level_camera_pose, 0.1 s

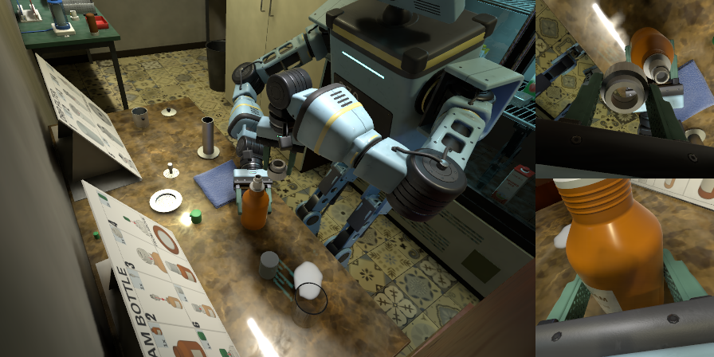R 32 651 577, 12 30 -95, -99 -1 -13, 71. L 77 489 578, 2 100 0, -97 2 24, 48. Base. Camera 1524, 7 67 74, 99 -11 0
R508663394512530405401499487071 L519622395502600500403502524048 B500500500

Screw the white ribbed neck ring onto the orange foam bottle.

R508663394512530405401499487058 L518622396501600501402501522038
